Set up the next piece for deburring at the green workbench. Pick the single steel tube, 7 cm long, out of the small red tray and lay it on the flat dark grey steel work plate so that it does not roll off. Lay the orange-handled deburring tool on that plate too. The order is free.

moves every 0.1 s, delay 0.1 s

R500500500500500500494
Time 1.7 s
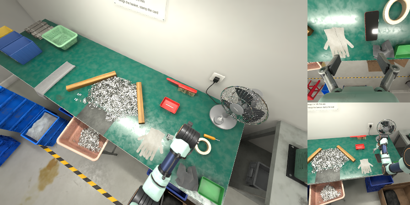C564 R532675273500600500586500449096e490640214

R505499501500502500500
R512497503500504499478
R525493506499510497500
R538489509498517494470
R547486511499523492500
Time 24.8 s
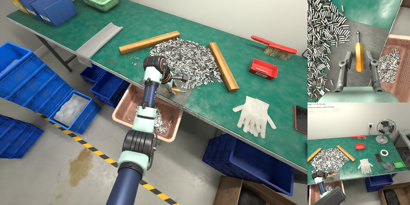C564 R526639341545589510483519403036e488608263

R505469504495486502504
R508473505492478504500
R509479507490470505521
R512485507490467504500
R512489508492467504534
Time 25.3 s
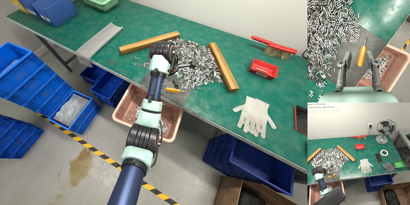C564 R530626344535593514521507402050e494600267

R513492509493465504500
R515493509495465503514
R516495510496467502500
R516497510497470502500
R513498508498476502500
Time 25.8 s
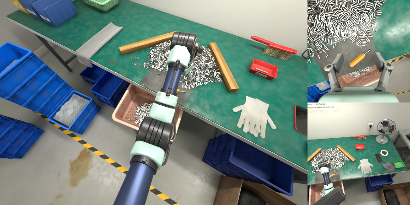C564 R538622349519596520574499433082e503590269

R509499506500485501500
R504500503501493500500
hold
hold
hold
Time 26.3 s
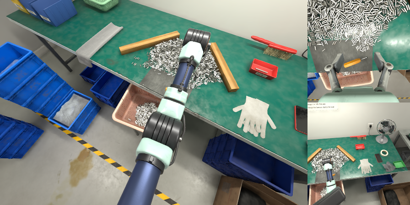C564 R541622351513596523586500449082e506587269

R500500500
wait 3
B501499500
B505494500
B511488500
B516482500
B521477501
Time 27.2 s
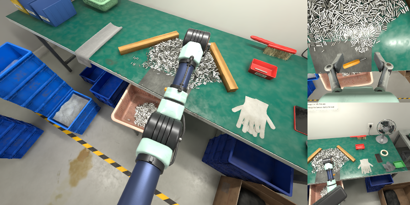C564 R541622351514596523586500449082e507587270

R500500500 B527471501
B531466501
B535461501
B538458501
B542454501
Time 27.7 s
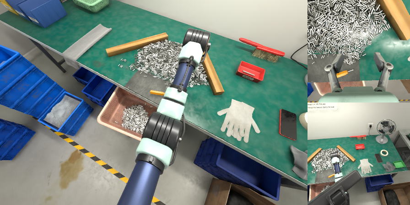C564 R541622351513596523586500449082e509587270

B544452500
B546449501
B546449501
B547449501
B548448501
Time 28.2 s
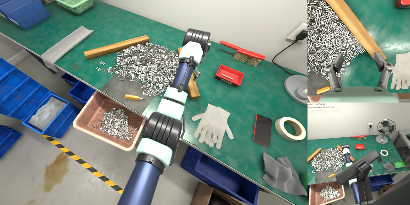C564 R541622351513596523586500449082e510587270

B547448501
B544451501
B542454501
B540457501
B536460501
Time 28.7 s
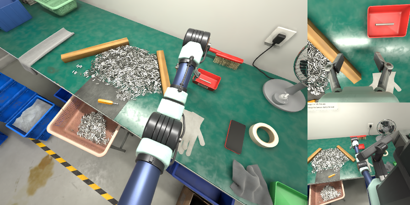C564 R541622351514596523586500449082e509587270

B533464501
B528469500
B523474500
B518480501
B513486501
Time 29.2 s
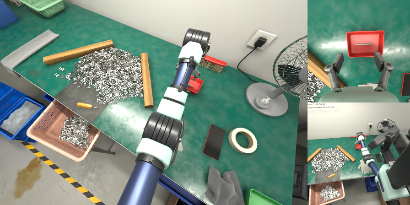C564 R541622351513596523586500449082e507587270

B507492500
hold
hold
hold
hold
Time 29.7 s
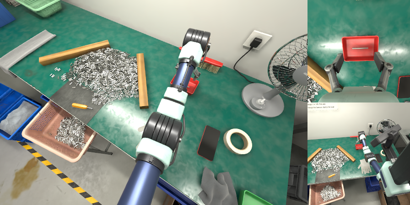C564 R541622351513596523586500449082e506587269

hold
R502506501
R505513503
R507525504
R507534504
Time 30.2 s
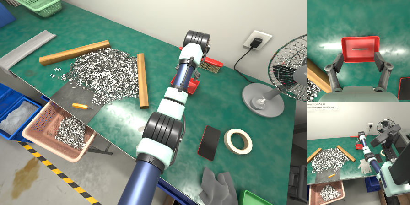C564 R542626352513596523586500449082e506586269

R504537502
R502532500
R500524500
R500515500
R500507500
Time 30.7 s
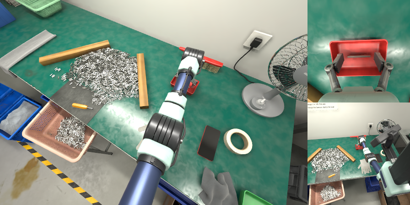C564 R544642353513597522586500449082e507588269

R500503500
R500501500
hold
R500500500500500500460
R500500500500500500460
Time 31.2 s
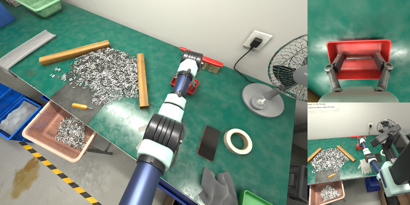C564 R544643353514596523586500449082e507588269

R500500500500500500460
R500500500500500500460
R500500500500500500490
R500500500500500500490
R500499500500500500490
R500495500
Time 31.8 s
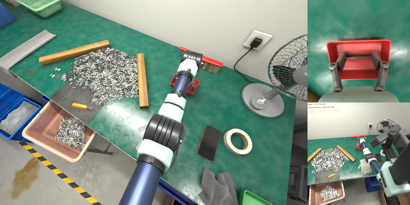C564 R544643353514596523586500449069e506588269

R500489500
R500479500
R500470500
R497466500
R494468499
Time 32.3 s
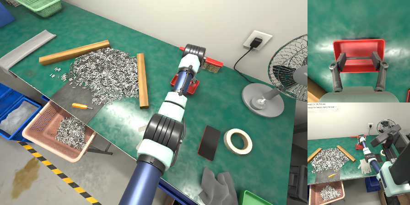C564 R544633353514596523586500449069e506587269

R492476499
R494486499
R497494500
hold
hold
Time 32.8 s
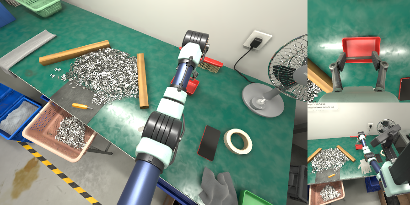C564 R541624352514596523586500449069e506586270

R492500499500498500500
R481500499499497500500
R466500498498494500500
R454499497498491499500
R447500496497488499500
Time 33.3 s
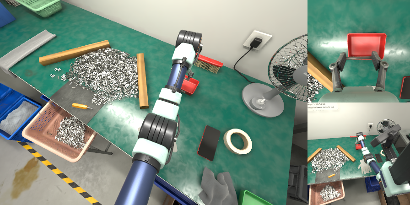C564 R530623351512597523589499455069e499593269

R445500496496487500500
R444499497496486500500
R444499496497485500500
R445500496497484500500
R445500496497483500500
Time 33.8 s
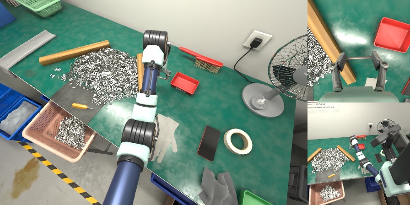C564 R501623349509597520598495479069e484600269

R444499496499483500500
R444499495500482500500
R444499495501482500500
R444500495501482500500
R445500494500481500500
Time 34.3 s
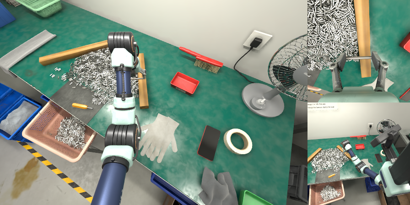C564 R470622346503597522599494512069e470604267

R446499494499481500500
R446499494499482501500
R445499493499482501500
R446499492498482500500
R446500491497482500500
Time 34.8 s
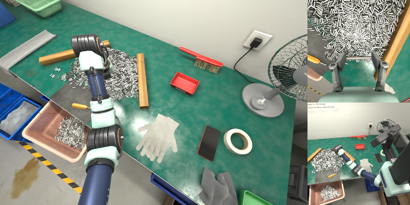C564 R440622342496598520589494546069e456602266

R446500491496483500500
R447499490496484500500
R447499489496484500500
R446500489496485500500
R447503490498486501500
